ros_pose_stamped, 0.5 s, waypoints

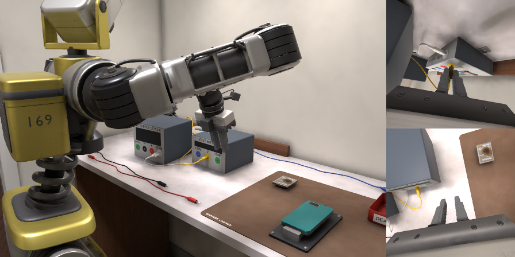R 423 -50 125, 31 6 -95, 18 -98 0, 20. L 566 375 76, 50 -62 -61, 78 62 1, 11. Base. Camera -177 -770 435, 55 79 -26, 82 -57 0
right_pose: {position: {x: 0.4233, y: -0.0500, z: 0.1245}, orientation: {x: -0.983, y: -0.091, z: -0.160, w: 0.014}}
right_gripper: {position: 0.0201}
left_pose: {position: {x: 0.5661, y: 0.3754, z: 0.0763}, orientation: {x: 0.390, y: 0.808, z: -0.190, w: 0.400}}
left_gripper: {position: 0.0106}
base: {forward: 0.0000, left: 0.0000, turn_left: 0.000}

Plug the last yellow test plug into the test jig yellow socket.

right_pose: {position: {x: 0.4239, y: -0.0498, z: 0.1240}, orientation: {x: -0.983, y: -0.091, z: -0.159, w: 0.014}}
left_pose: {position: {x: 0.5661, y: 0.3754, z: 0.0590}, orientation: {x: 0.391, y: 0.810, z: -0.188, w: 0.396}}
left_gripper: {position: 0.0000}
